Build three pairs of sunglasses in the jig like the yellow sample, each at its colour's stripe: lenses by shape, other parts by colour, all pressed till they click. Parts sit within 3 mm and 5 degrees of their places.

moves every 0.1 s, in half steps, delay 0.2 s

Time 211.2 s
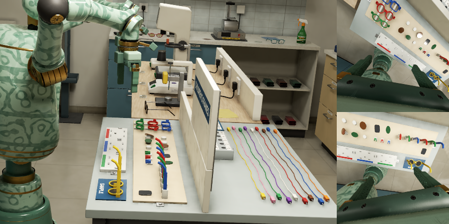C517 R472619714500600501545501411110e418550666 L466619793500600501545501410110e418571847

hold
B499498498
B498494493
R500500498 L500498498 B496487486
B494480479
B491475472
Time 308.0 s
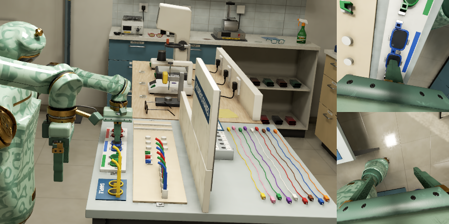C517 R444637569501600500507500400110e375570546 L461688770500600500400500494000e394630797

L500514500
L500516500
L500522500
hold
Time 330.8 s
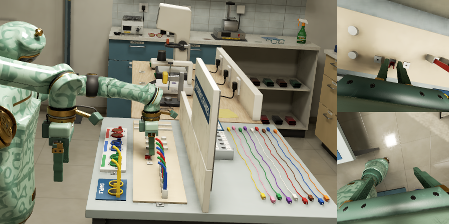C517 R444637569501600500507500400110e375570546 L496687736506600501505500400023e434635778

hold
hold
hold
L500500502500500498477
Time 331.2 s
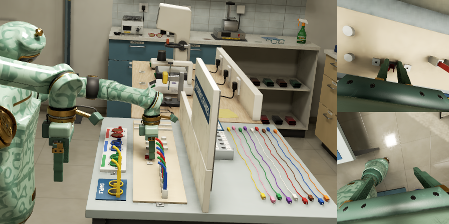C517 R444637569501600500507500400110e375570546 L496689736506600501505501400023e434636778

hold
L498500500
hold
hold
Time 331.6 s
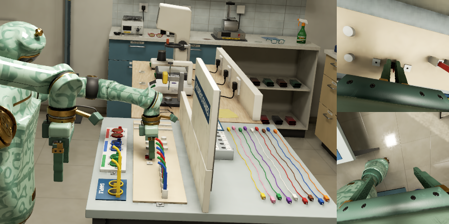C517 R444637569500600500507500400110e375570546 L497690736507600501505501400012e434636778

hold
L498490500
L496480501
L493458507
L489444520500500502500
L478448550
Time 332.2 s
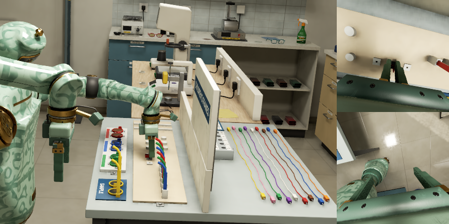C517 R444637569500600500507500400110e375570546 L496687736507600501504500400012e433634779

L468466576499500504500
L460482593
L457494598
L457500598501498504500
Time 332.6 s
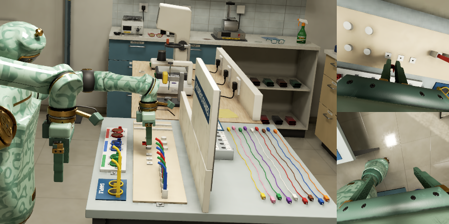C517 R444637568500600501507501400110e376570546 L492678746506600501505500400012e428630783

L456500596
L456498596
L457498598500500502500
L457500598501500504500
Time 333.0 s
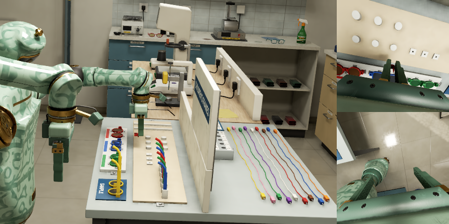C517 R444637568500600501507501400110e375570546 L483677766504600500505500400012e414629791

L457500598501498504500
L458502596
L460504589500498502500
L467512572
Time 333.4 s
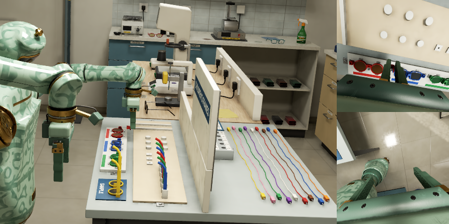C517 R444637569501600501507501400110e375570546 L473677789502600500506499400012e399628796

L478518552502500502500
L488514528
hold
hold
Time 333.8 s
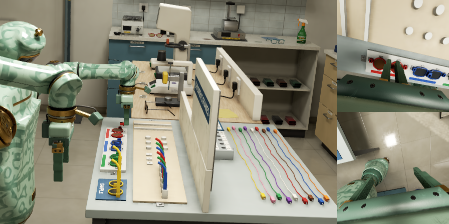C517 R444637569501600501507500400110e375570546 L467680801501600500506500400012e395628797

hold
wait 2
L502498498
hold
hold
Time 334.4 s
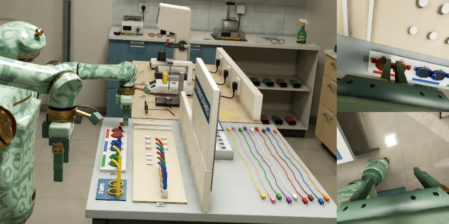C517 R444637569501600500507500400110e375570546 L467680803500600500506500400012e395628797

hold
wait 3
L490512500500500502500
L482522499501500504500
L477526498499500504500
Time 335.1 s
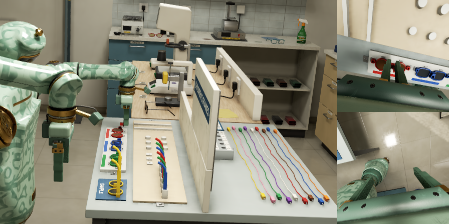C517 R444637569501600500507500400110e375570546 L467681802500600500506500400012e394628797

L479524497499500504500
L488520500
L498514500
L502508500
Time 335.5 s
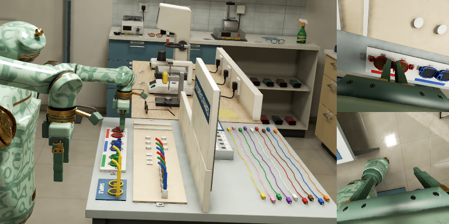C517 R444637569501600500507500400110e375570546 L463686802497600500506500400012e392628797

L500506500
L498504500
hold
L500500500
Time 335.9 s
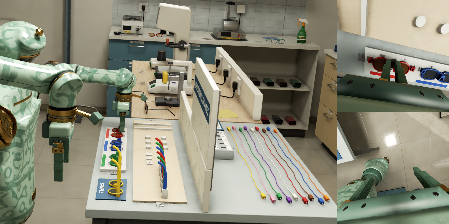C517 R444637569501600500507500400110e375570546 L463688802497600500506500400012e392628797

hold
L500502500
L500506500
L500510500
L500516500
L500520500
hold
